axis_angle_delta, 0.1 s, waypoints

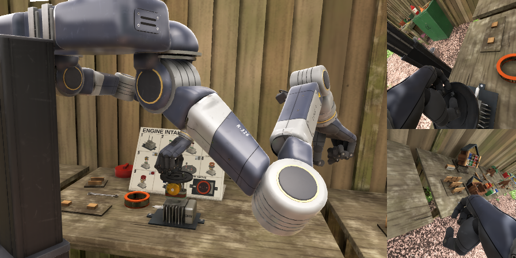R 433 -431 310, 0 0 -100, 94 -34 0, 11, tips 17 29 107, 18 66 108, 6 44 74, -10 40 66, -21 39 59. L 405 81 172, 0 0 -100, 96 -26 0, 10, tips 18 -29 106, 18 -65 108, 6 -43 74, -10 -41 64, -22 -40 58. Base. Camera -352 -630 533, 77 62 -18, 63 -77 3

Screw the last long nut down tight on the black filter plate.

right position: 0.0 0.1 0.1; rotation: -0.99 0.01 0.16 0.1; gripper: 1.2; thumb: -0.1 0.0 0.0; index: 0.0 0.0 0.0; middle: 0.0 0.0 0.0; ring: 0.0 0.0 0.0; little: 0.0 0.0 0.0
left position: 0.3 0.0 0.2; rotation: -0.01 0.01 1.00 35.7; gripper: 1.1; thumb: 0.1 0.1 0.0; index: 0.0 0.0 0.0; middle: 0.0 0.0 -0.1; ring: 0.0 0.0 0.1; little: 0.1 0.0 0.1
base: 0.0 0.0 0.0
